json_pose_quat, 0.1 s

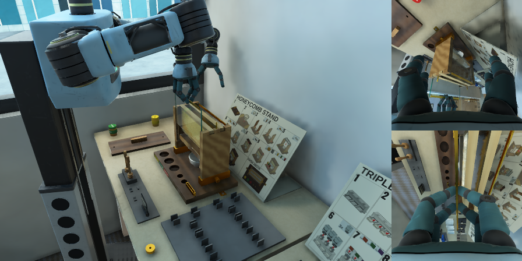R 351 94 333, 5 -12 -99, 95 31 1, 0, tips 18 -6 131, 19 7 130, -19 7 130, -19 -6 130. L 485 354 301, -16 -48 -86, 95 -31 0, 112, tips 19 66 131, 19 -66 131, -19 -66 131, -19 66 132. Base. Camera 242 -854 717, 13 87 -48, 99 -15 0
{"right": {"position": [0.351, 0.094, 0.333], "rotation": [0.053, 0.586, 0.808, -0.035], "gripper": 0.000, "thumb": [0.018, -0.006, 0.131], "index": [0.019, 0.007, 0.130], "middle": [-0.019, 0.007, 0.130], "ring": [-0.019, -0.006, 0.130]}, "left": {"position": [0.485, 0.354, 0.301], "rotation": [0.153, 0.782, 0.566, -0.211], "gripper": 0.112, "thumb": [0.019, 0.066, 0.131], "index": [0.019, -0.066, 0.131], "middle": [-0.019, -0.066, 0.131], "ring": [-0.019, 0.066, 0.132]}, "base": [0.000, 0.000, 0.000]}

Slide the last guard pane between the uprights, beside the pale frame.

{"right": {"position": [0.352, 0.093, 0.291], "rotation": [0.051, 0.586, 0.808, -0.033], "thumb": [0.018, 0.014, 0.120], "index": [0.019, -0.026, 0.107], "middle": [-0.019, -0.027, 0.105], "ring": [-0.019, 0.025, 0.108]}}
